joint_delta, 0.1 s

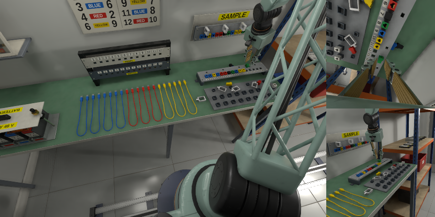R joints 34 43 104 -35 22 -106, 699 -537 946, 9 -32 -94, 97 24 1, 32. Torso joints 163. Base. Camera 48 195 1579, 53 -12 -84, -22 -98 0

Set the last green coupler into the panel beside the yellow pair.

R475491506428536653497 B500500500
